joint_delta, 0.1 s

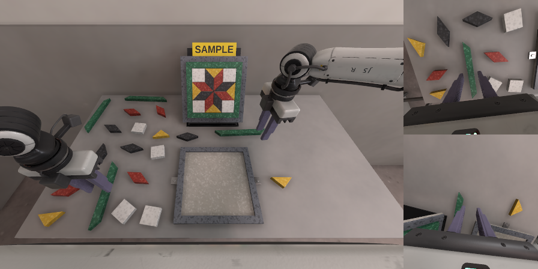R joints 99 42 -111 95 -84 76 -47, 489 -221 59, -1 0 -100, -99 -14 1, 34. L joints -42 113 24 138 86 -65 64, 293 298 50, 0 1 -100, 3 -100 -1, 43. Torso joints 334. Base. Head 0 53. Camera 145 0 495, 61 0 -79, 0 -100 0

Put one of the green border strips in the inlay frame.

R481420515429507498540500 L501496499499499501496500 B500500500 E500499
